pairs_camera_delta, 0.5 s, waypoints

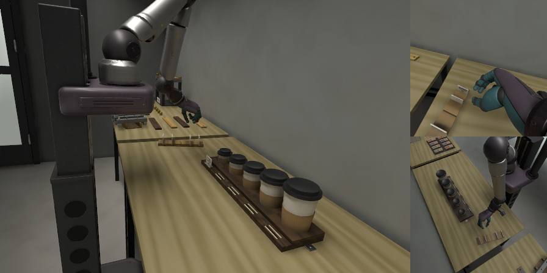R -70 -78 1209, -5 76 65, 99 -7 16, 14, tips 15 32 125, 24 61 126, 7 62 125, -10 40 66, -22 39 60. Base. Camera 448, 7 -95 -30

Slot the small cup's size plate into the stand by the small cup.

position x=-90 y=+41 z=+46 rotation rx=+1.0 ry=+6.1 rz=+2.5 grip=-1 thumb thumb_x=+0 thumb_y=+0 thumb_z=+0 index index_x=+0 index_y=+0 index_z=+0 middle middle_x=+0 middle_y=+0 middle_z=+0 ring ring_x=+0 ring_y=+0 ring_z=-1 little little_x=+0 little_y=+1 little_z=+0 | base forward=+0 left=+0 turn_left=+0.0
